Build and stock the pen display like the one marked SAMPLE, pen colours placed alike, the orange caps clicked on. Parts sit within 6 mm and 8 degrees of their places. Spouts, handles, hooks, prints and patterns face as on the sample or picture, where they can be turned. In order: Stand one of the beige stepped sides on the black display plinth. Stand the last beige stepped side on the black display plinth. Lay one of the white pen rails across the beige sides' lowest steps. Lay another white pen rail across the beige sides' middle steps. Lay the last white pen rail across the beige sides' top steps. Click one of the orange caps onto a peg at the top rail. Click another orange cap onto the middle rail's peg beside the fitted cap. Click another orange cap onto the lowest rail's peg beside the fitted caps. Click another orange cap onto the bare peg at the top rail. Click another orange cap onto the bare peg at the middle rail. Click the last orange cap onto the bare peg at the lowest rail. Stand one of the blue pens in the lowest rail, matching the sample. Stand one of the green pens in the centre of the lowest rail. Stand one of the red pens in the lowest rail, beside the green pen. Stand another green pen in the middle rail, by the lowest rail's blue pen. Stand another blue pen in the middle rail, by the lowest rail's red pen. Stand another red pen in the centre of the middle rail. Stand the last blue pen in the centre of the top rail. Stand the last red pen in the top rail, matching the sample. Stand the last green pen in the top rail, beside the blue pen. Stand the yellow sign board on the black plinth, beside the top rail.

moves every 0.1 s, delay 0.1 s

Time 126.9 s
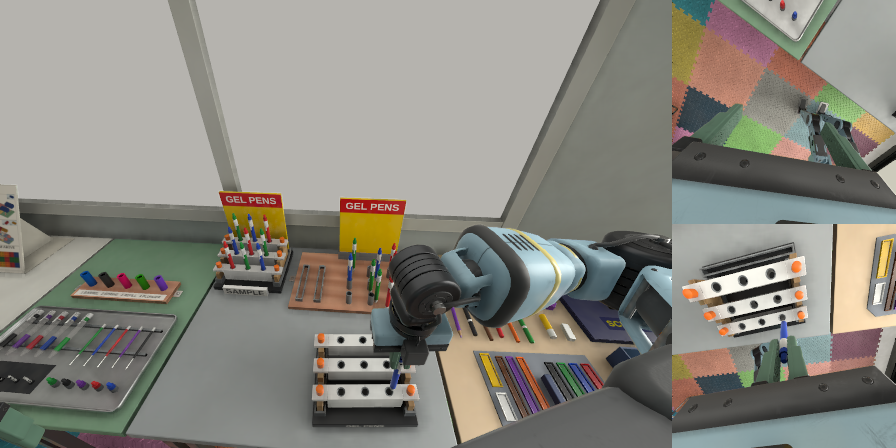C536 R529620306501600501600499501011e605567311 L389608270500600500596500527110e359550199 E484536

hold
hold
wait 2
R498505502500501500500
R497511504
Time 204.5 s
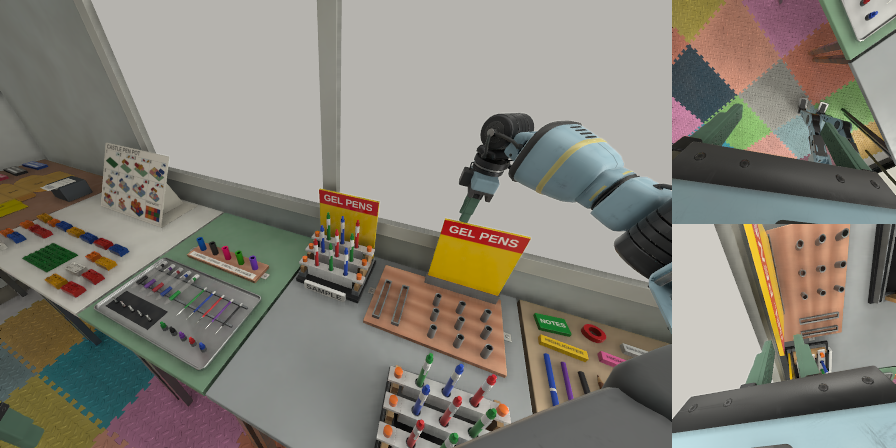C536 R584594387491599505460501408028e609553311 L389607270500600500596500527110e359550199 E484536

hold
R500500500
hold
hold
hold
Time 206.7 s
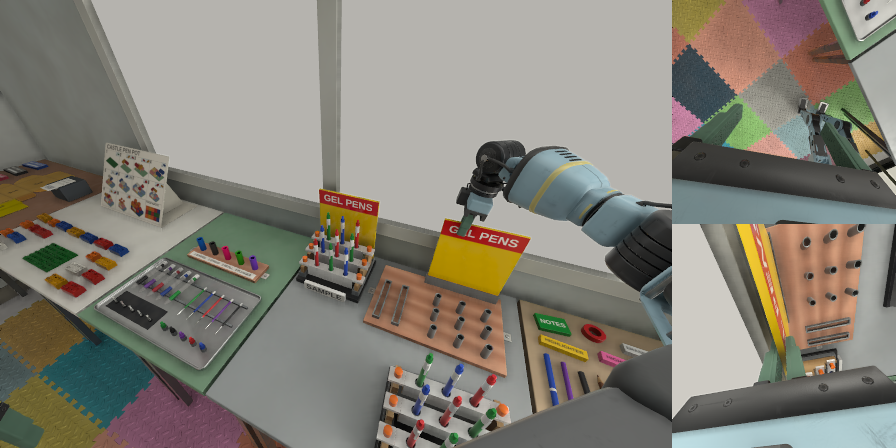C536 R586608387491599504459500409008e609558310 L389607270500600500596500527110e359550199 E484536

R501475501
R500469499
R496471493
R491479485
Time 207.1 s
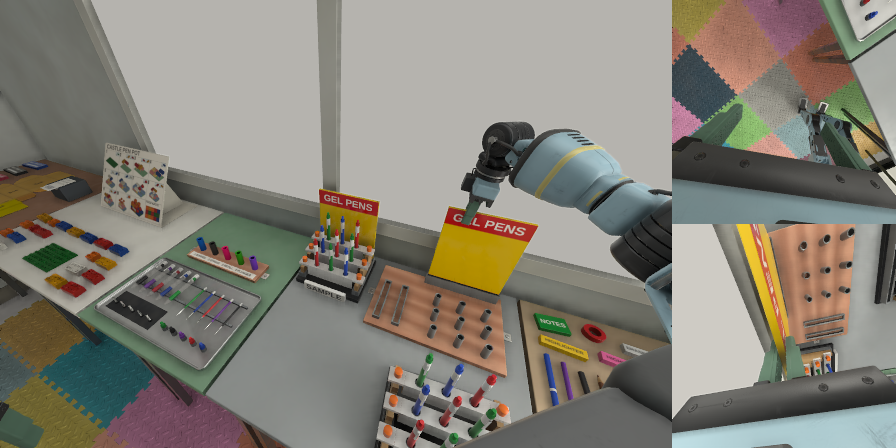C536 R585596386491599505459501409008e610554310 L389607270500600500596500527110e359550199 E484536

R484490472
R478497462500499500500
R476502457
R474504455499499500500
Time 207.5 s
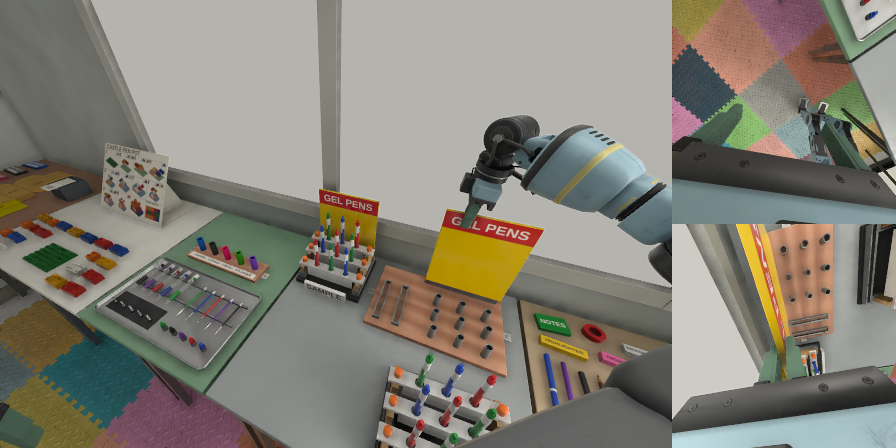C536 R576594371491599506460502408008e619554303 L389607270500600500596500527110e359550199 E484536

R473505455499498500500
R474505456e513498486
R474505455499499500500
R474504455499499500500
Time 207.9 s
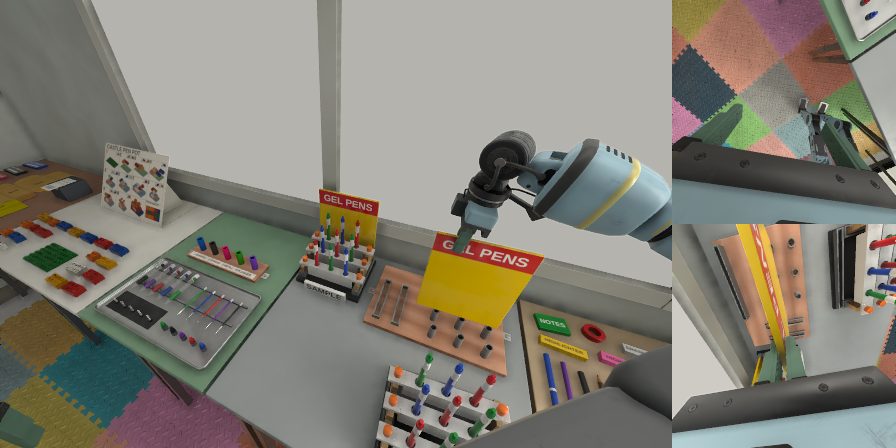C536 R565596352491599506462502408008e625554297 L389608271500600500596500527110e359550200 E484536

R474505455499498500500
R474504456
R474504456
R474504456499499500500
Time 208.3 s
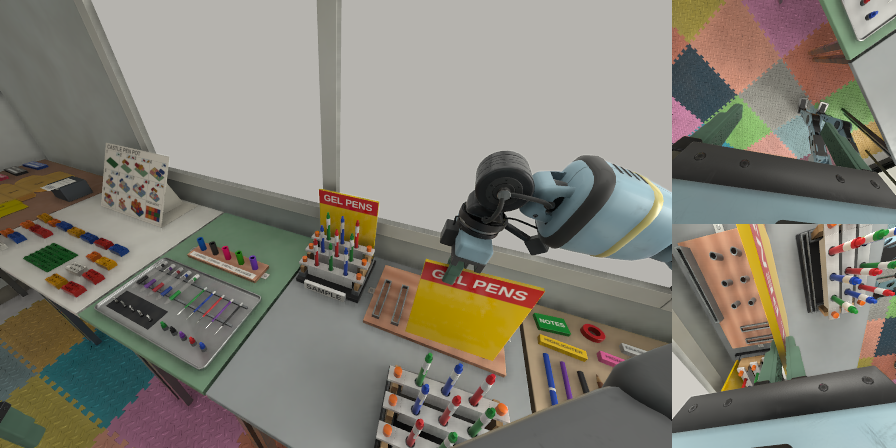C536 R553598332491599505463502407008e626555295 L389608271500600500596500527110e359550200 E484536

R477504461499498500500
R481503468
R487502478500499500500
R493501488
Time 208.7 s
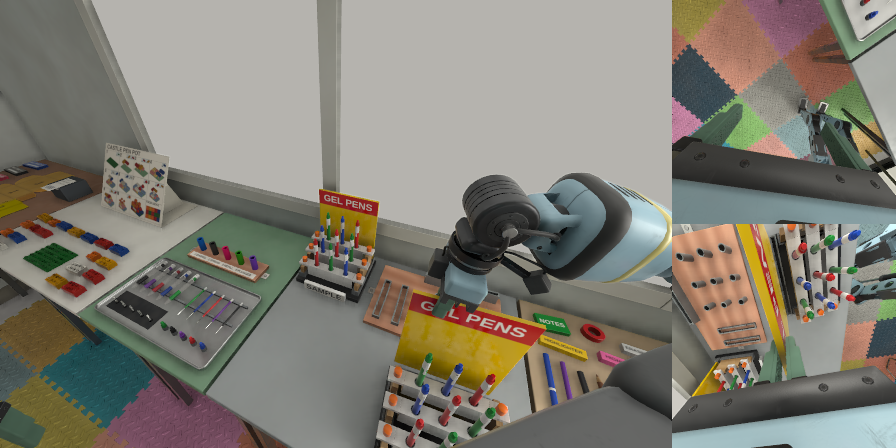C536 R545600318491599505465501406008e624556297 L389608271500600500596500527110e359550200 E484536

R497500495
hold
hold
hold
hold
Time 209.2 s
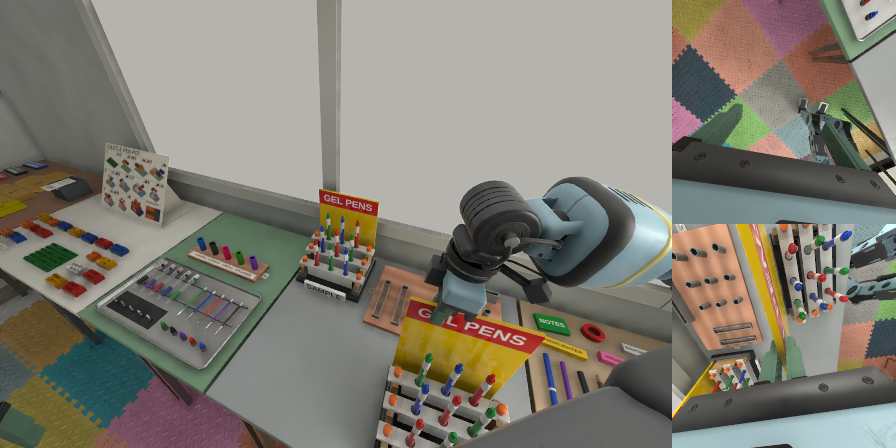C536 R544600317491599505465501406008e624556298 L389608271500600500596500527110e359550200 E484536

R502503501
R504507501499500499500
R504509501
R502510500499499500500
R500511500
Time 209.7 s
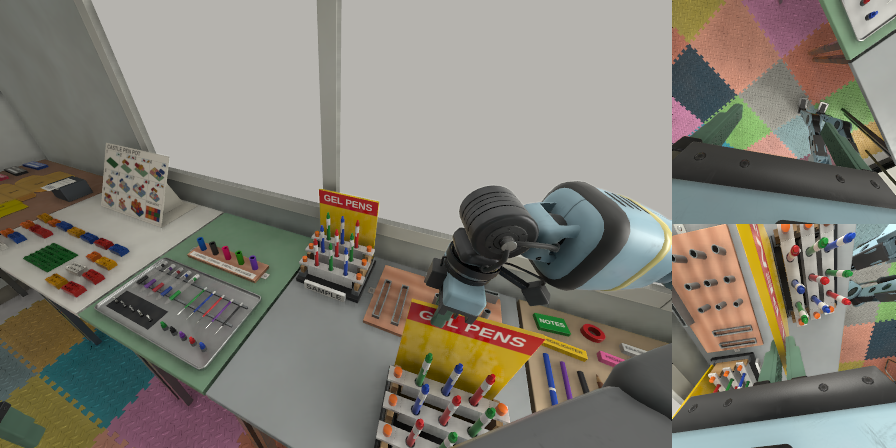C536 R546603317491600504466500406008e625558297 L389608271500600500596500527110e359550200 E484536

R500512500
R500509500
R500507500e501499500
hold
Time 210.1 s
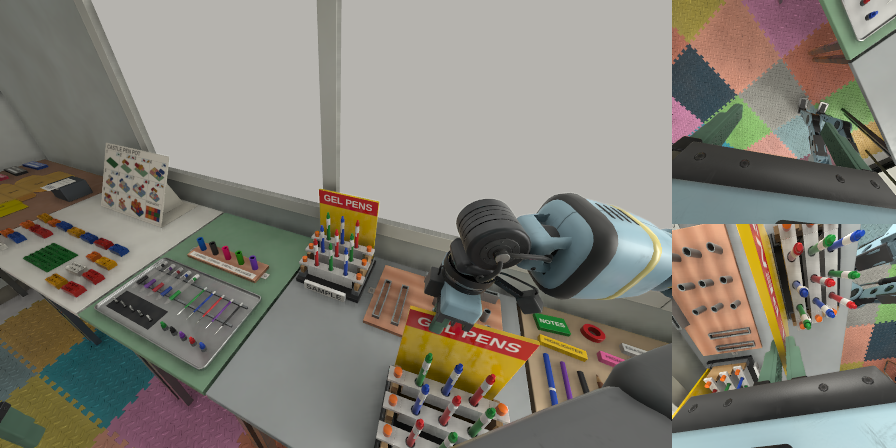C536 R546608317491600503466500406008e625559296 L389608270500600500596500527110e359550200 E484536

hold
hold
R500501500500500500512
hold
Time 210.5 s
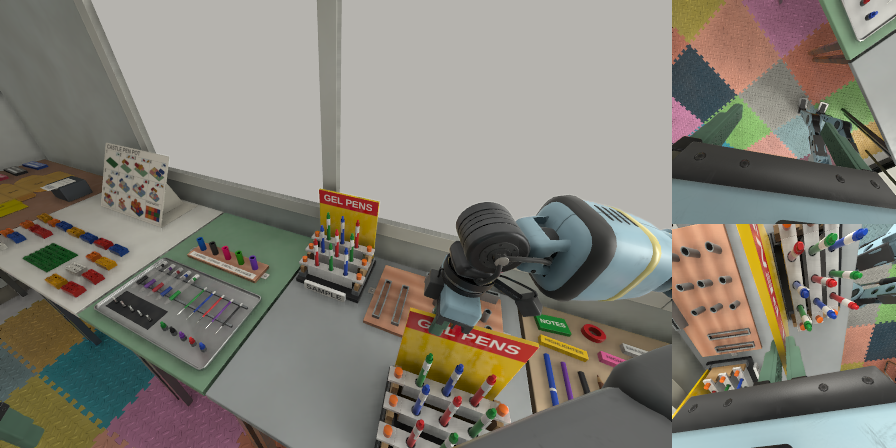C536 R546608317491600503466500406008e625558296 L389607270500600500596500527110e359550199 E484536

hold
hold
hold
hold
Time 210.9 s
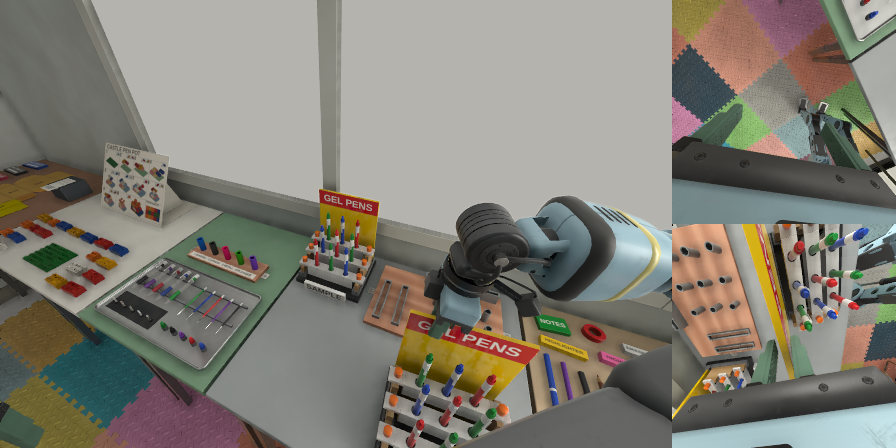C536 R546608317491600503466500406020e625558296 L389608270500600500596500527110e359550199 E484536

R500492499
R500483500500500500540
R500471500500500500540
R500461501500500500540
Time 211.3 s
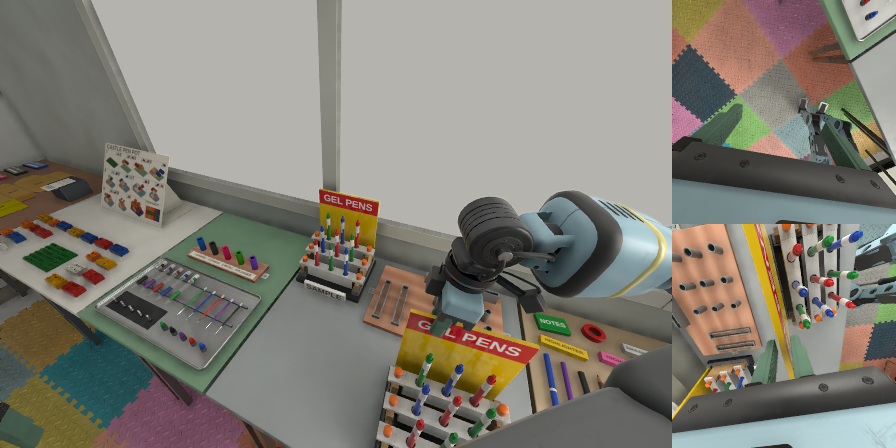C536 R546603317491600503466500406029e625556297 L389608270500600500596500527110e359550199 E484536

R500457500500500500540
R500460500500500499540
R499472500500500499540
R499484500500500500530
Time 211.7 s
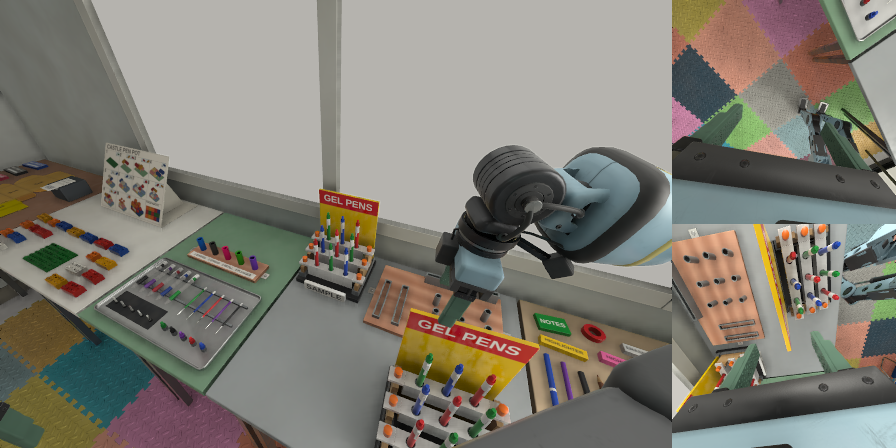C536 R546585317491600504466500406087e623551299 L389608270500600500596500527110e359550200 E484536

R500493500
hold
hold
hold
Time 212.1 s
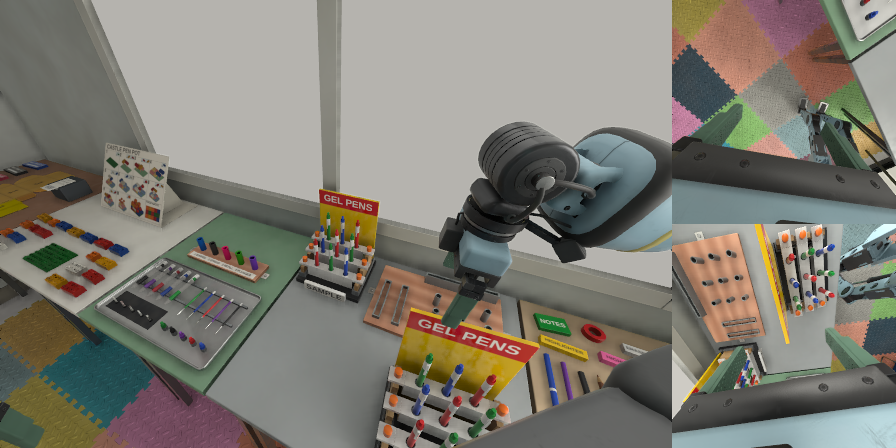C536 R546583317491600503466500406110e623550299 L389608270500600500596500527110e359550200 E484536

hold
hold
hold
hold
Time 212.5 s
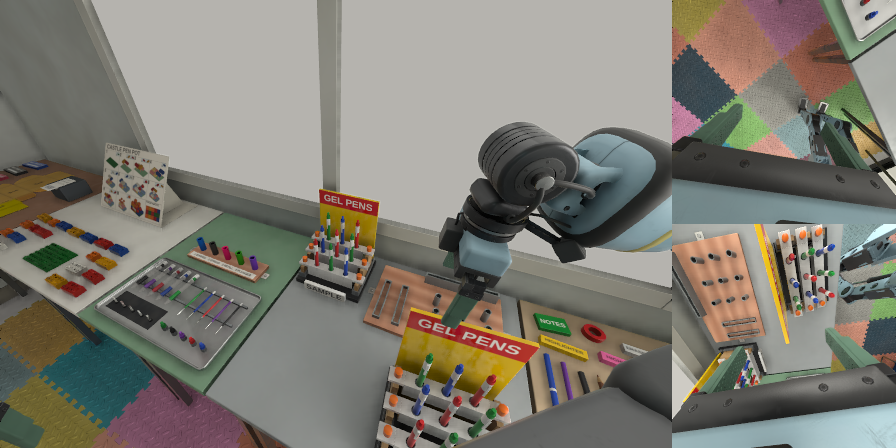C536 R546583317491600503466500406110e623550299 L389608270500600500596500527110e359550199 E484536

hold
hold
hold
hold
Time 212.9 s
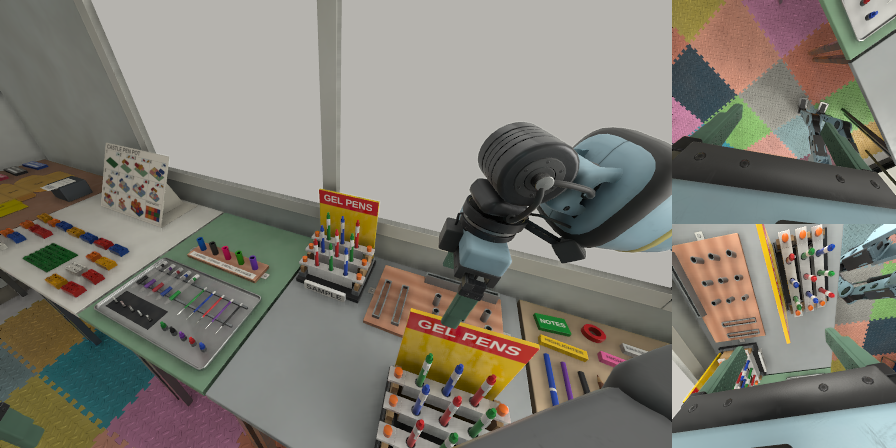C536 R546583317491600503466500406110e623550299 L389608270500600500596500527110e359550199 E484536

hold
hold
hold
hold
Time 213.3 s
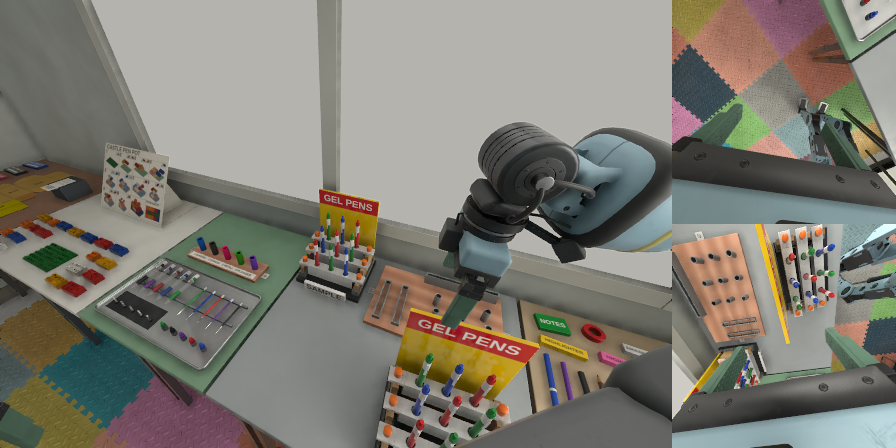C536 R546583317491600503466500406110e623550299 L389608270500600500596500527110e359550199 E484536

hold
hold
hold
hold
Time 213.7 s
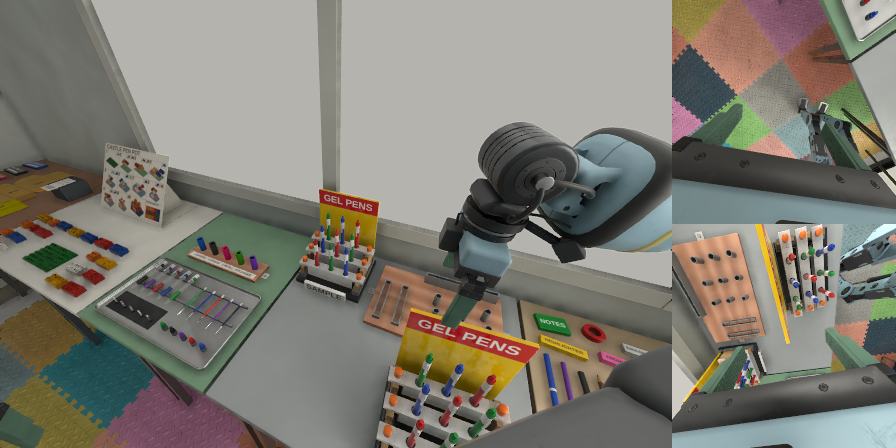C536 R546583317491600503466500406110e623550299 L389608270500600500596500527110e359550199 E484536

done
